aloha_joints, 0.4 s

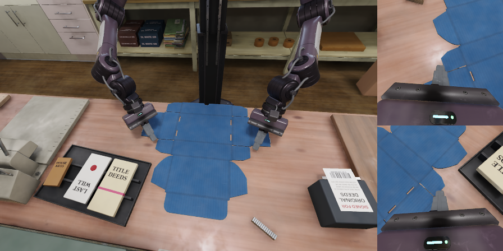R joints 9 44 -19 82 -49 -20 37, 533 -288 831, 44 33 -84, 60 -80 0, 0. L joints 27 22 -39 73 -39 -40 44, 595 84 831, 43 -28 -86, -55 -83 0, 0. Torso joints 831. Base. Camera 908 -124 1390, -60 -4 -80, 3 100 -7
[0.479, 0.377, -0.683, 1.276, -0.682, -0.699, 0.765, 0.00, 0.165, 0.764, -0.337, 1.434, -0.858, -0.342, 0.646, 0.00, 0.831, 0.000, 0.000, 0.000]

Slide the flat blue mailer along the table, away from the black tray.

[0.478, 0.376, -0.684, 1.277, -0.681, -0.700, 0.765, 0.00, 0.167, 0.763, -0.338, 1.430, -0.856, -0.344, 0.645, 0.00, 0.831, 0.000, 0.000, 0.000]
